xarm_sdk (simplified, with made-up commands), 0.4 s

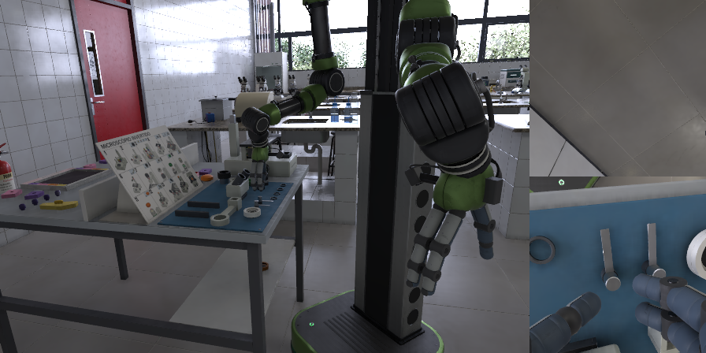R 317 -212 66, 16 14 -98, 69 69 21, 24, tips 0 -21 145, 12 19 147, -12 20 146. L 443 594 175, 0 0 -100, -100 0 0, 126, tips 0 75 145, 12 -74 147, -12 -74 147. Base. Camera 889 856 438, -47 -84 -27, -87 50 -4
right.set_servo_cartesian([317.0, -211.6, 65.6, 167.7, 0.7, 134.7])
right.set_gripper_position(159)
right.move_thumb(0.0, -21.0, 145.3)
right.move_index(11.5, 19.5, 146.6)
right.move_middle(-11.5, 19.7, 146.3)
left.set_servo_cartesian([442.9, 593.9, 175.3, 179.9, -0.1, -90.0])
left.set_gripper_position(850)
left.move_thumb(0.0, 75.2, 145.4)
left.move_index(11.5, -74.1, 146.5)
left.move_middle(-11.5, -74.1, 146.5)
base.move(0.0, 0.0, 0.0)

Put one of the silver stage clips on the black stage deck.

right.set_servo_cartesian([317.4, -212.0, 31.9, 167.8, 0.1, 135.1])
right.set_gripper_position(69)
right.move_thumb(0.0, -13.5, 145.3)
right.move_index(11.5, 12.0, 146.6)
right.move_middle(-11.5, 14.4, 146.3)
left.set_servo_cartesian([443.1, 593.6, 175.4, 179.9, -0.1, -90.0])
base.move(0.1, 0.1, 0.0)
